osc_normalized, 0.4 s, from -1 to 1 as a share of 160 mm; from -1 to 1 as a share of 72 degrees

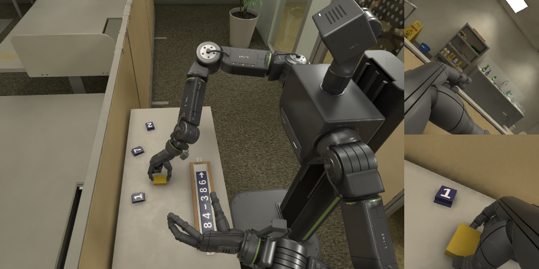R 568 19 16, 2 36 -93, 100 -6 0, 27, tips 13 12 104, 12 66 105, 5 37 59, -8 34 53, -17 33 48. L 478 312 338, 45 -89 3, -89 -45 -5, 81, tips 13 10 103, 18 -89 104, 3 -89 105, -11 -90 102, -24 -88 86. Base. Camera 510 568 829, -11 -68 -73, -99 11 4

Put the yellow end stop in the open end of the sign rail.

[-0.274, -0.072, 0.235, -0.001, 0.001, 0.010, 0.69, 0.000, 0.000, 0.000, 0.000, 0.000, 0.000, 0.000, 0.000, -0.020, 0.000, 0.000, -0.009, 0.000, 0.000, -0.009, 0.000, 0.000, 0.000, 0.000, 0.000, 0.000, -1.00, 0.000, 0.000, 0.000, 0.000, 0.000, 0.000, 0.000, 0.000, 0.000, 0.000, 0.000, 0.000, 0.000, 0.000, 0.000, 0.000, 0.000, 0.000]
